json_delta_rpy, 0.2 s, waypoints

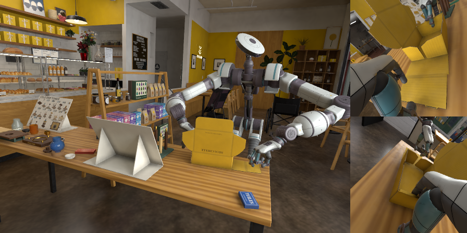R 740 -170 61, 4 -8 -100, -5 100 -8, 47, tips 22 12 153, 21 104 155, 8 54 93. L 674 237 20, 13 -10 -99, -77 62 -16, 33, tips 24 -21 139, 23 -95 140, 9 -54 92. Base. Camera 1881 375 530, -84 -49 -21, -51 86 4

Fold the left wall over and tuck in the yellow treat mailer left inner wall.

{"right": {"position": {"x": -1.3, "y": -3.5, "z": -25.8}, "rotation": {"roll": -3.7, "pitch": 2.0, "yaw": -0.3}, "grip": 0.39, "thumb": {"thumb_x": -0.1, "thumb_y": -0.7, "thumb_z": 0.0}, "index": {"index_x": 1.0, "index_y": -3.0, "index_z": -1.0}, "middle": {"middle_x": 0.3, "middle_y": 2.4, "middle_z": 4.7}}, "left": {"position": {"x": 3.4, "y": -0.4, "z": -9.0}, "rotation": {"roll": 0.0, "pitch": 0.3, "yaw": 0.0}, "thumb": {"thumb_x": -0.6, "thumb_y": -0.3, "thumb_z": -0.1}, "index": {"index_x": -0.3, "index_y": -0.3, "index_z": -0.5}, "middle": {"middle_x": 0.0, "middle_y": 0.0, "middle_z": 0.1}}}
